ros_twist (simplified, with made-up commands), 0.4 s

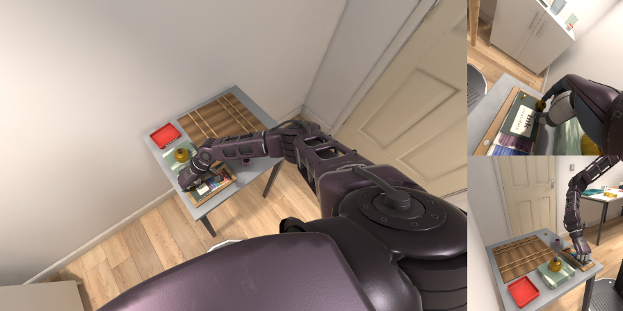R 400 21 823, 0 -1 -100, -7 100 -1, 13, tips 12 21 105, 13 58 106, 6 36 62, -8 35 55, -18 34 48. Base. Head -22 61. Camera 113 -26 1508, 46 -18 -87, -37 -93 0

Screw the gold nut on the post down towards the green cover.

twist: {linear: {x: 0.001, y: 0.003, z: 0.002}, angular: {x: 0.03, y: 0.01, z: 1.42}}
gripper: {position: 0.005}
thumb: {thumb_x: 0.001, thumb_y: 0.018, thumb_z: 0.000}
index: {index_x: 0.000, index_y: -0.009, index_z: -0.002}
middle: {middle_x: 0.000, middle_y: 0.000, middle_z: 0.000}
ring: {ring_x: 0.000, ring_y: -0.003, ring_z: 0.001}
little: {little_x: 0.002, little_y: -0.003, little_z: 0.006}
cmd_vel: {linear: {x: 0.000, y: 0.000}, angular: {z: 0.000}}
head: {pan: 0.00, tilt: 0.00}
